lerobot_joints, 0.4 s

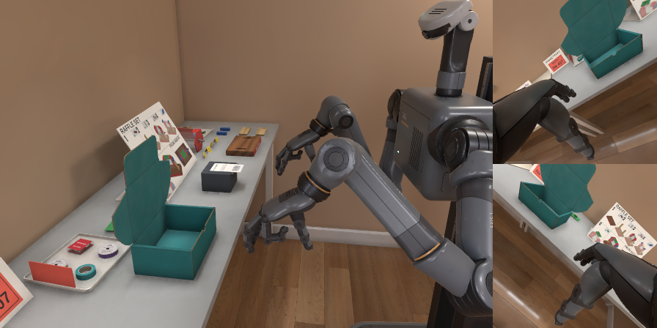R joints 7 -7 -29 141 -23 -115 14, 419 -124 143, 0 0 -100, 100 0 0, 96, tips 17 -13 122, 29 106 124, 6 107 125, -13 41 67. L joints 7 47 12 133 46 -98 25, 493 353 177, 0 0 -100, -100 0 0, 96, tips 17 11 122, 29 -105 124, 6 -105 125, -13 -40 67. Torso joints 566. Base. Camera 520 1045 622, 5 -93 -36, -100 -5 -2
{"right_j1.pos": 6.5, "right_j2.pos": -7.4, "right_j3.pos": -28.9, "right_j4.pos": 141.0, "right_j5.pos": -23.3, "right_j6.pos": -114.8, "right_j7.pos": 13.8, "right_grip.pos": 100, "right_thumb_x.pos": 16.8, "right_thumb_y.pos": -13.0, "right_thumb_z.pos": 121.8, "right_index_x.pos": 29.1, "right_index_y.pos": 105.9, "right_index_z.pos": 123.5, "right_middle_x.pos": 5.6, "right_middle_y.pos": 107.0, "right_middle_z.pos": 124.6, "right_ring_x.pos": -13.1, "right_ring_y.pos": 40.5, "right_ring_z.pos": 66.8, "left_j1.pos": 7.0, "left_j2.pos": 47.2, "left_j3.pos": 12.2, "left_j4.pos": 132.8, "left_j5.pos": 46.1, "left_j6.pos": -98.2, "left_j7.pos": 24.9, "left_grip.pos": 100, "left_thumb_x.pos": 16.8, "left_thumb_y.pos": 11.2, "left_thumb_z.pos": 122.3, "left_index_x.pos": 28.9, "left_index_y.pos": -104.9, "left_index_z.pos": 123.9, "left_middle_x.pos": 5.6, "left_middle_y.pos": -105.3, "left_middle_z.pos": 124.8, "left_ring_x.pos": -13.1, "left_ring_y.pos": -40.3, "left_ring_z.pos": 67.1, "t1.pos": 565.5, "forward.pos": 0.0, "left.pos": 0.0, "turn_left.pos": 0.0}

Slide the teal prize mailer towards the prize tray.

{"right_j1.pos": 6.5, "right_j2.pos": -7.4, "right_j3.pos": -28.8, "right_j4.pos": 141.0, "right_j5.pos": -23.3, "right_j6.pos": -114.8, "right_j7.pos": 13.8, "right_grip.pos": 100, "right_thumb_x.pos": 16.8, "right_thumb_y.pos": -12.7, "right_thumb_z.pos": 121.9, "right_index_x.pos": 29.1, "right_index_y.pos": 105.9, "right_index_z.pos": 123.5, "right_middle_x.pos": 5.6, "right_middle_y.pos": 107.0, "right_middle_z.pos": 124.6, "right_ring_x.pos": -13.1, "right_ring_y.pos": 40.6, "right_ring_z.pos": 66.9, "left_j1.pos": 15.7, "left_j2.pos": 46.8, "left_j3.pos": -0.7, "left_j4.pos": 126.6, "left_j5.pos": 41.1, "left_j6.pos": -94.4, "left_j7.pos": 28.6, "left_grip.pos": 88, "left_thumb_x.pos": 16.9, "left_thumb_y.pos": 3.6, "left_thumb_z.pos": 123.5, "left_index_x.pos": 27.8, "left_index_y.pos": -97.1, "left_index_z.pos": 124.4, "left_middle_x.pos": 5.6, "left_middle_y.pos": -97.5, "left_middle_z.pos": 124.8, "left_ring_x.pos": -13.0, "left_ring_y.pos": -39.5, "left_ring_z.pos": 66.4, "t1.pos": 565.5, "forward.pos": 0.0, "left.pos": 0.0, "turn_left.pos": 0.0}
